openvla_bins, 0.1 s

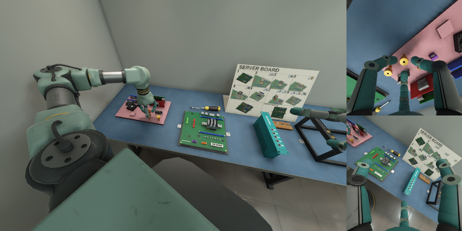R 368 -3 271, -6 -20 98, 99 8 7, 142, tips 0 -82 147, 71 41 147, -71 41 147. L -148 -17 690, 0 67 74, -92 -28 26, 36, tips 0 26 146, 22 -13 147, -22 -13 147. Base. Head 38 48. Camera 573, 0 -66 -75

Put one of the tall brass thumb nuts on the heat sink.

128 128 128 128 128 128 255 128 128 128 128 128 128 128 128 128 128 130 130 128 128 128 64 128 128 128 128 128 128 128 128 128 128 128 128 128 128
